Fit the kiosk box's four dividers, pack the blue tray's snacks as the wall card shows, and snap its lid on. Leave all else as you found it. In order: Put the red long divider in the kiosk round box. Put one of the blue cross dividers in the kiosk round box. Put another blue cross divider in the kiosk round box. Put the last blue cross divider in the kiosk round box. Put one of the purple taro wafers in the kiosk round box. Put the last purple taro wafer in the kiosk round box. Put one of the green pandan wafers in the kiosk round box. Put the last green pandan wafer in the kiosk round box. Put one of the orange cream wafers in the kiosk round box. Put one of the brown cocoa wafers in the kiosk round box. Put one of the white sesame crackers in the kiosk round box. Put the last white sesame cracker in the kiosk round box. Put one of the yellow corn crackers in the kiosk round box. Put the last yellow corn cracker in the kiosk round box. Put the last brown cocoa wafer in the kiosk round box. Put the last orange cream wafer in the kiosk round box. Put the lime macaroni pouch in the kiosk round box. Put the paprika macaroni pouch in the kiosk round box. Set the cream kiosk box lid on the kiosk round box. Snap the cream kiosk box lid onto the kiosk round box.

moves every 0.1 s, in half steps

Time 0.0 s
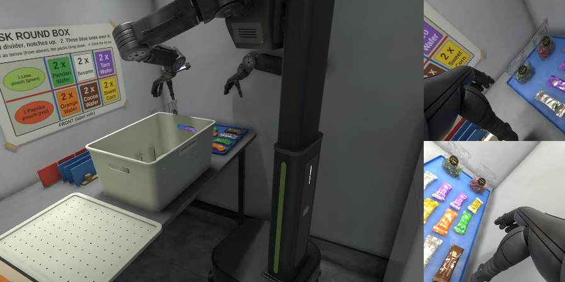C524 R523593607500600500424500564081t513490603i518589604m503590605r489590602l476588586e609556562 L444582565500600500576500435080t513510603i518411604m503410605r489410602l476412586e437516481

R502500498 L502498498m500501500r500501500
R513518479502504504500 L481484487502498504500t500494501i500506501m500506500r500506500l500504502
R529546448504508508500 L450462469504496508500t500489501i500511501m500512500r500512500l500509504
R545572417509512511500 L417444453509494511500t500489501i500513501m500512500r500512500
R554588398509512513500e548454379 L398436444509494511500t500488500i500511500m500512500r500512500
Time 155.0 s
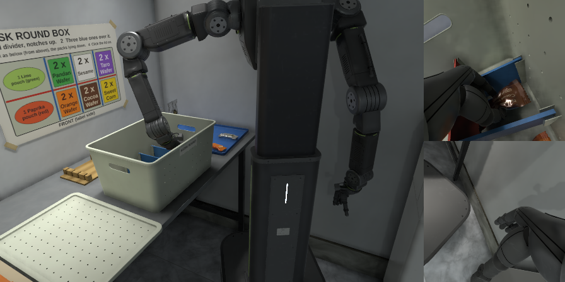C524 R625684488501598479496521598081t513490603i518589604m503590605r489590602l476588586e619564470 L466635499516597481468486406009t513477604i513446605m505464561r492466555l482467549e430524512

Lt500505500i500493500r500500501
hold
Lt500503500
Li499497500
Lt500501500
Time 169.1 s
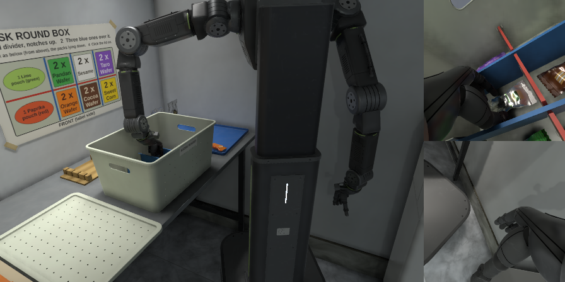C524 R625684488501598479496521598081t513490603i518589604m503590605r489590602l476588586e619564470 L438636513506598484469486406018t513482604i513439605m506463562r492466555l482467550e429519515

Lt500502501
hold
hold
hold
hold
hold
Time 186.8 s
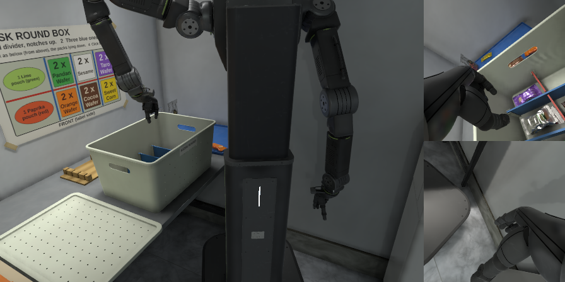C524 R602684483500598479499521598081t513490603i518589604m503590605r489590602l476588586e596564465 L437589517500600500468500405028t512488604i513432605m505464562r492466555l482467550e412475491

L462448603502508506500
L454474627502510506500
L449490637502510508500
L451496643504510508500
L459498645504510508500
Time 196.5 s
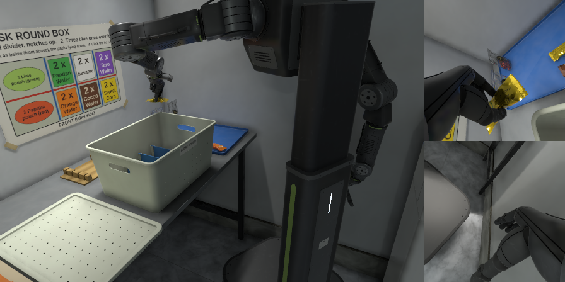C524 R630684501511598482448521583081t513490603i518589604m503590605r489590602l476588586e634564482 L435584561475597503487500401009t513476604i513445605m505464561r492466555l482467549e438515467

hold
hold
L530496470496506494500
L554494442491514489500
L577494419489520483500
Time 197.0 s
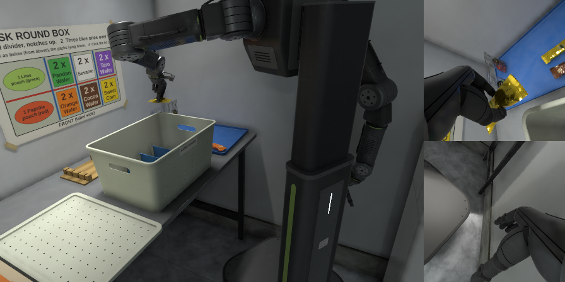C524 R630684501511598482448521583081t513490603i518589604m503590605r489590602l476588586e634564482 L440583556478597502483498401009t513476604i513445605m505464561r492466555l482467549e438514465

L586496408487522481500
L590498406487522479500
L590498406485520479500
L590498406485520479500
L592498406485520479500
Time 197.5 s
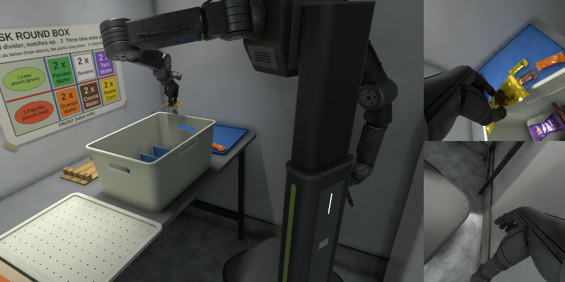C524 R630684501511598482448521583081t513490603i518589604m503590605r489590602l476588586e634564482 L457583538490599495469492405009t513476604i513445605m505464561r492466555l482467549e438512452

L592500406483522481500
L592500406483522481500
L592500408483520481500
L587500412483520481500
L564500436
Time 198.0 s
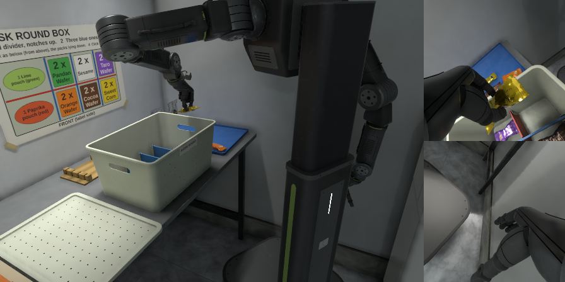C524 R630684501511598482448521583081t513490603i518589604m503590605r489590602l476588586e634564482 L474583520500599486455487412009t513476604i513445605m505464561r492466555l482467549e440511441

L538500462
hold
L506500496
hold
hold
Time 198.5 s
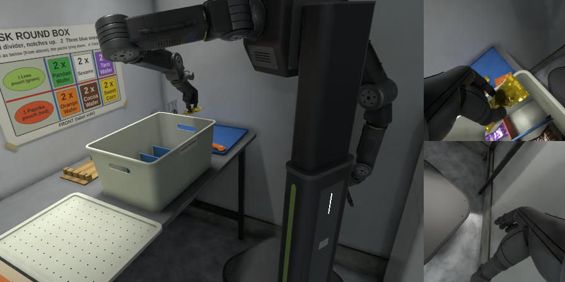C524 R630684501511598482448521583081t513490603i518589604m503590605r489590602l476588586e634564482 L477583516502599483453486413009t513476604i513445605m505464561r492466555l482467549e440511439

hold
L502544500e495506518
L502590500
L500628500
L500638502
L502624500
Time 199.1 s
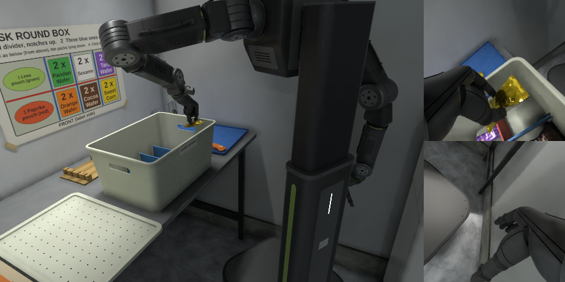C524 R630684501511598482448521583081t513490603i518589604m503590605r489590602l476588586e634564482 L477599516503598483453486413009t513476604i513445605m505464561r492466555l482467549e440515445

L502602500
L502584498
L502574500
L500566500
L500560500
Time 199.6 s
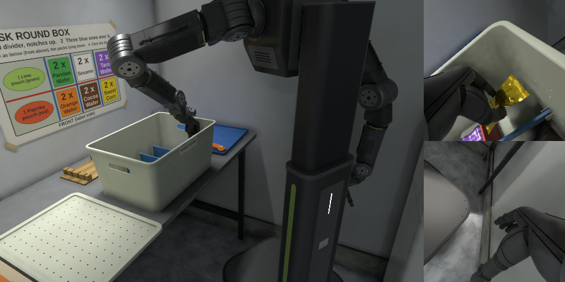C524 R630684501511598482448521583081t513490603i518589604m503590605r489590602l476588586e634564482 L477617516503599483453486413009t513476604i513445605m505464561r492466555l482467549e440524452

L498554500
L498552502
L498556502
L498562502500500500500
L498568502
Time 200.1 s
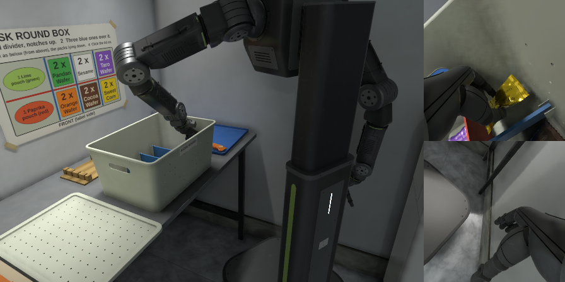C524 R630684501511598482448521583081t513490603i518589604m503590605r489590602l476588586e634564482 L477629517503599483453486413009t513476604i513445605m505464561r492466555l482467549e442530457

L496566502
L496548502t500501500i500499500
L498526502t500504500i500496500m500500501l500500501
Lt500506500i500494500r500500501
L500502500t500505500
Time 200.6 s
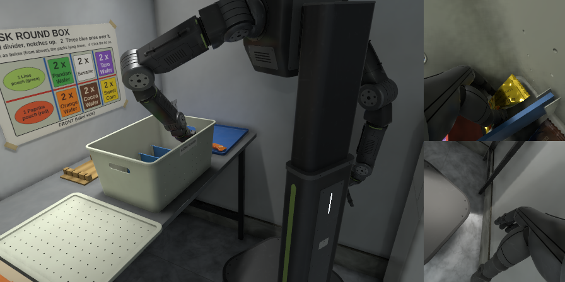C524 R630684501511598482448521583081t513490603i518589604m503590605r489590602l476588586e634564482 L476637517503598483453486413014t512479605i513442605m505463562r492467555l482467550e444534462

hold
Li500498500
Li500498500
hold
Li500498500
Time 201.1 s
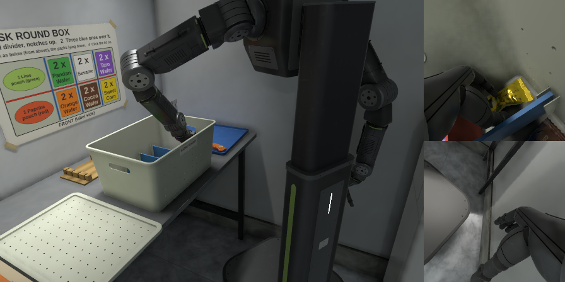C524 R630684501511598482448521583081t513490603i518589604m503590605r489590602l476588586e634564482 L476637517503599483453486413017t512482604i513440605m505464562r492466556l482467550e444534462

hold
hold
L502480500t500497500i500502500
L502458500t500496500i500503500m500500499r500500498l500500499e489474485
L502438500m500500498l500500498
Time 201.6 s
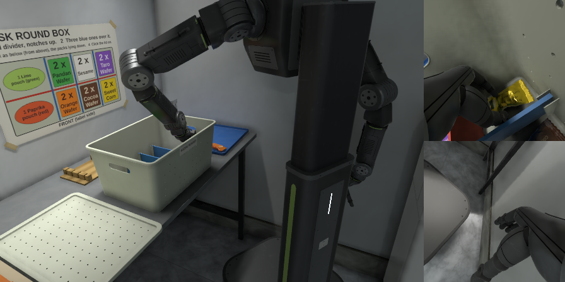C524 R630684501511598482448521583081t513490603i518589604m503590605r489590602l476588586e634564482 L476635517503599483453486413015t512480604i513441605m505464562r492466555l482467550e443533461

L502430500t500497499i500503499m500500498
L502428500t500501500i499500500m500500501r500500501l500500501
L500426500i500499500
L502426500
L502426500
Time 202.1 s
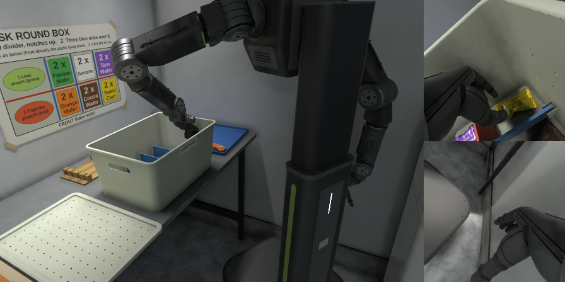C524 R630684501511598482448521583081t513490603i518589604m503590605r489590602l476588586e634564482 L476621517502599483453486413014t512479604i513442605m506464562r492466555l482467550e441525454

L502426500
L502422500
L502402500
L502380500t500503500i499497500
L502364506t500509500i499491500
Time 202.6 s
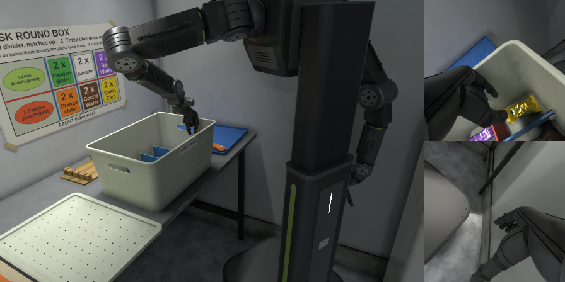C524 R630684501511598482448521583081t513490603i518589604m503590605r489590602l476588586e634564482 L476604517502599483453486413015t512480604i513441605m506464562r492466555l482467550e440517447

L505362518500500502500t500513500i500487500
L507394554504500504500i500490500e493472514
L510432592508500507500e488492565
L512470624513500511500e487508605
L513496639513498513500
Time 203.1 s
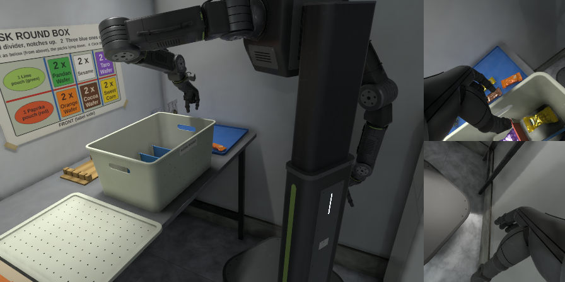C524 R630684501511598482448521583081t513490603i518589604m503590605r489590602l476588586e634564482 L477585528499599487453488412034t512493604i512429605m506464562r492466555l482467550e438512451

L513522639515498513500
L515546635517498515500
L514568627517498515500
L514584619517496515500
L513592615517496515500
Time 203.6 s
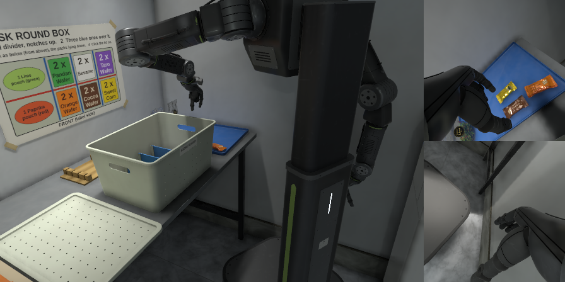C524 R630684501511598482448521583081t513490603i518589604m503590605r489590602l476588586e634564482 L479593555490599496456492411034t512493604i512429605m506464562r492466555l482467550e441521475

L513596611517496515500
L513598609517498515500
L513600609517498515500e568572590
L511600608517498515500e578572589
L510596602517498515500e585568583
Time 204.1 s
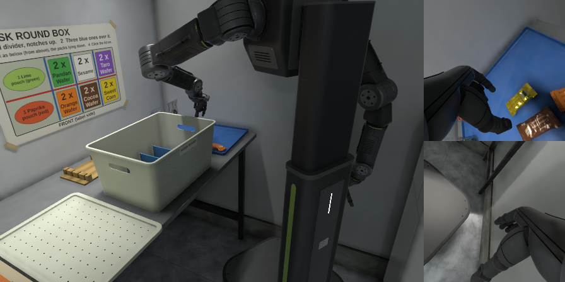C524 R630684501511598482448521583081t513490603i518589604m503590605r489590602l476588586e634564482 L481613577481598505458497409034t512493604i512429605m506464562r492466555l482467550e452534494

L509570574513498511500e568552558
Le542532531
hold
hold
hold
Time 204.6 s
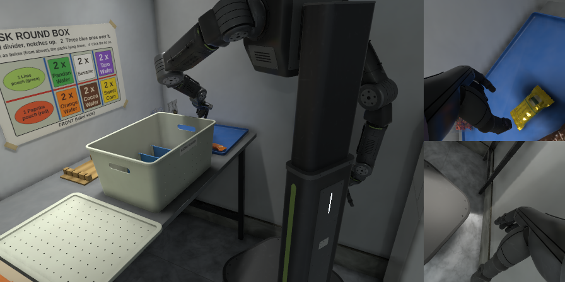C524 R630684501511598482448521583081t513490603i518589604m503590605r489590602l476588586e634564482 L482621587477597510459499409034t512493604i512429605m506464562r492466555l482467550e461541501

hold
hold
L502544500
L504586498
L504608498
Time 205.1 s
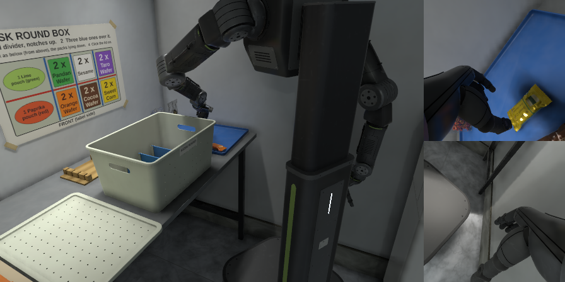C524 R630684501511598482448521583081t513490603i518589604m503590605r489590602l476588586e634564482 L482626587477597510459500409034t512493604i512429605m506464562r492466555l482467550e464543502

L504602498
L502580498
L500560498
L498534500
L498516500
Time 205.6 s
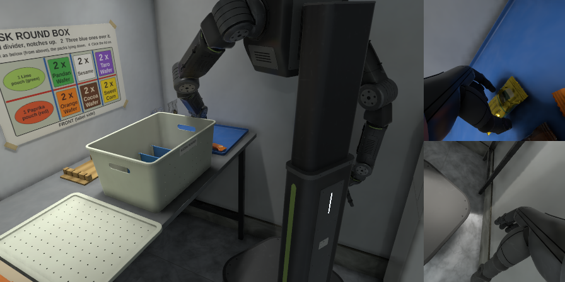C524 R630684501511598482448521583081t513490603i518589604m503590605r489590602l476588586e634564482 L483642586477597510459500409034t512493604i512429605m506464562r492466555l482467550e475550507

hold
Lt500496500i500503500
Lt500491500i500509500
Lt500487500i500512500
Lt500489500i500512500
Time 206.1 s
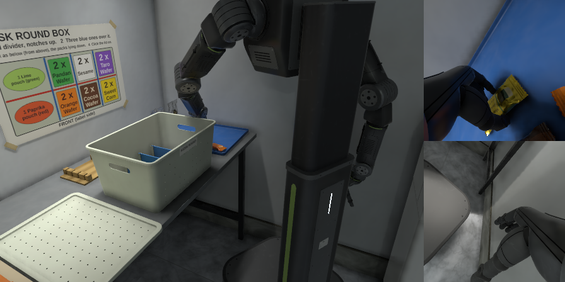C524 R630684501511598482448521583081t513490603i518589604m503590605r489590602l476588586e634564482 L482643587476597510459500409023t512486605i512436605m506464562r492466555l482467550e476550507

Lt501497500i501504500
Lt501496499i501504499m500500498r500500498l501500498
Lt501495499i501505499m500500497
Lr500500497
L502496498m500500498l500500498
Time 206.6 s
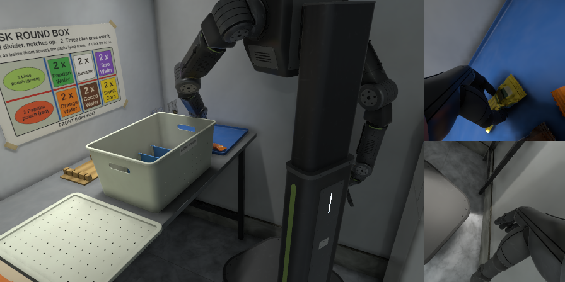C524 R630684501511598482448521583081t513490603i518589604m503590605r489590602l476588586e634564482 L482643587476597510459500409012t513478604i513444605m506463559r492466553l482467548e476550507

L502484498m500500498r500499498
L500466498t500498500i500502500
L500438498t500498500i500502500l500499499
L500420498t500497500i500503500e440470472
L500432498e453472479
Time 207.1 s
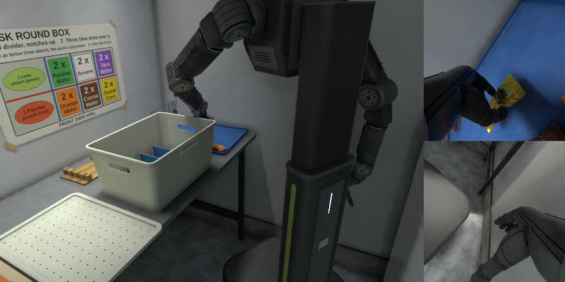C524 R630684501511598482448521583081t513490603i518589604m503590605r489590602l476588586e634564482 L482634587476597510459500409009t513477604i513445605m506464557r492466551l482466546e469548504

L500458498t500497499i500503499e471480490
L500482498e490492497
Lt500499500i500501500m500500501l500500501e496496498
Lt499500500r500500501l500501501
Lm500500502
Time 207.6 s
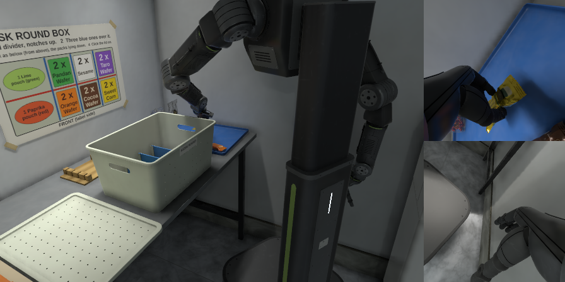C524 R630684501511598482448521583081t513490603i518589604m503590605r489590602l476588586e634564482 L482631587476597510459500409009t513476604i513446605m506464558r492466552l482467547e466546502

Lr500500502l501501501
Li500501500
Lm500500501l500500501
L501478492i499500500m500500501l500500501
L501438482500500498500r500500501
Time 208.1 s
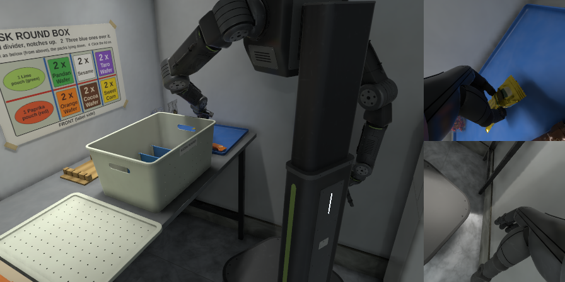C524 R630684501511598482448521583081t513490603i518589604m503590605r489590602l476588586e634564482 L482629586476597510459500409009t513476604i513445605m506464560r492466553l482467548e466545502

L497402460498500494500m500500501
L494386436495502490500l500500501e414436435
L492388412493504486500i500501500e413428423
L494394400493504484500t500500501e419426415
L493398392491504483500
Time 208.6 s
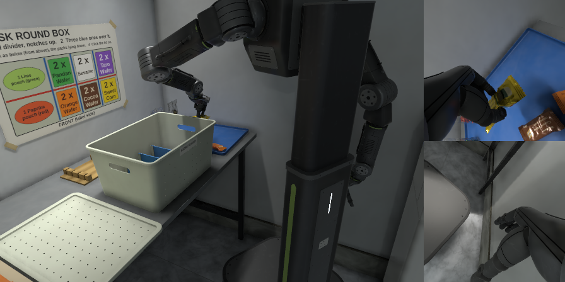C524 R630684501511598482448521583081t513490603i518589604m503590605r489590602l476588586e634564482 L481608573483598508457500409009t512477604i512445606m506464561r492466554l482467549e450535490

L495400392491504483500
L495402390491504483500t500498500i500502500
L495404388491504483500
L495410384489504481500m500500501
L492416380489504481500t500498499i500502499
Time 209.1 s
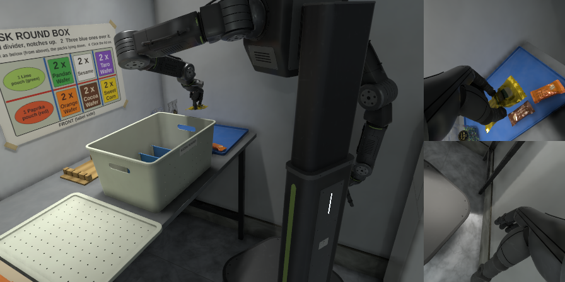C524 R630684501511598482448521583081t513490603i518589604m503590605r489590602l476588586e634564482 L480590551494600503455500410008t512476605i513446606m506464561r492466554l482467549e440521470

L494434372489504481500
L493458364489504481500i500502500
L493478358489504481500
L493492356489506483500
L494498380491504485500
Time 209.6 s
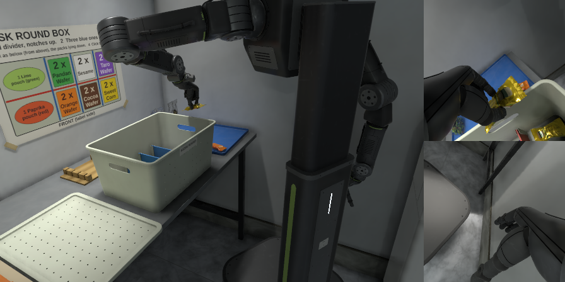C524 R630684501511598482448521583081t513490603i518589604m503590605r489590602l476588586e634564482 L478583524506600497453500412007t513475604i513447606m506464561r492466554l482467549e439512444

L497500422
hold
hold
hold
hold
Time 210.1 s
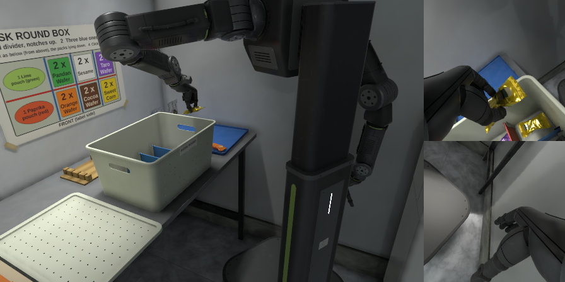C524 R630684501511598482448521583081t513490603i518589604m503590605r489590602l476588586e634564482 L478583517509599495452500412007t513475604i513447606m506464561r492466554l482467549e442510435

L500542500
L500584500
L502622500e489538551
L500634500
L500638500
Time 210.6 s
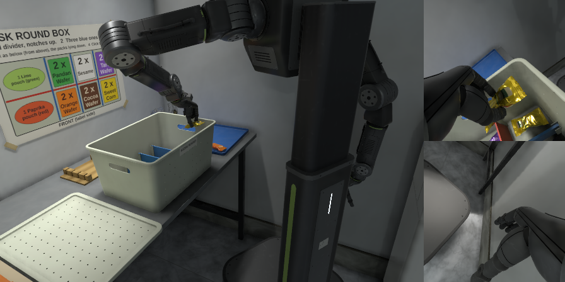C524 R630684501511598482448521583081t513490603i518589604m503590605r489590602l476588586e634564482 L478601517510599495452500412007t513475604i513447606m506464561r492466554l482467549e440515442

L500638498
L500630498
L498618500
L496602502
L494586502
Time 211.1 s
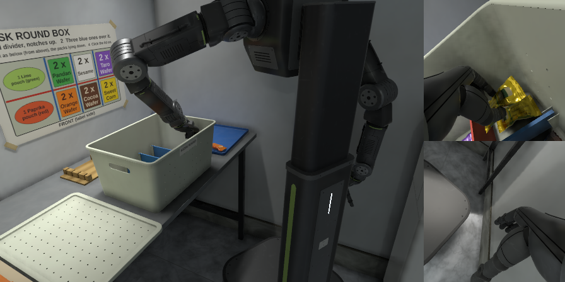C524 R630684501511598482448521583081t513490603i518589604m503590605r489590602l476588586e634564482 L478625517510599495452500412007t513475604i513447606m506464561r492466554l482467549e441526453

L494576502
L494566500
L496546500t500501500i500499499r500501501
L498526500t500504500i500495499
Lt500507500i500493499m499500501l500500501
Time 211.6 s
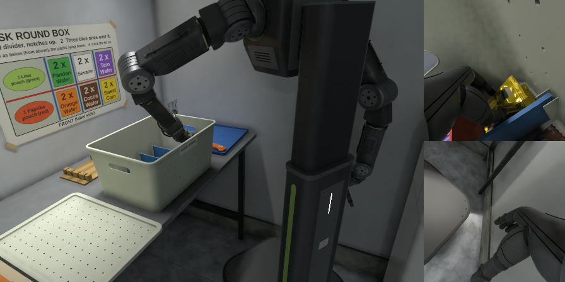C524 R630684501511598482448521583081t513490603i518589604m503590605r489590602l476588586e634564482 L477635518509599495452500412011t512478604i513444605m506464562r492466555l482467549e444535456

Li500493500
hold
hold
hold
hold
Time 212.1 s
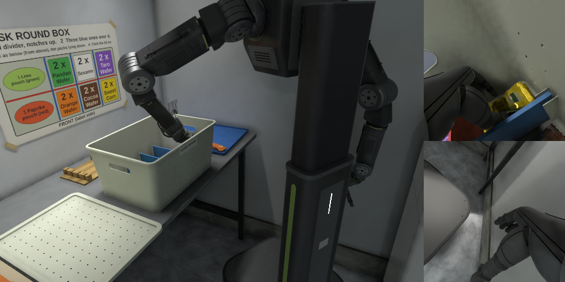C524 R630684501511598482448521583081t513490603i518589604m503590605r489590602l476588586e634564482 L477636518509599495452500412018t512482604i513439605m505464562r492467555l482467550e445535456

hold
hold
hold
hold
hold
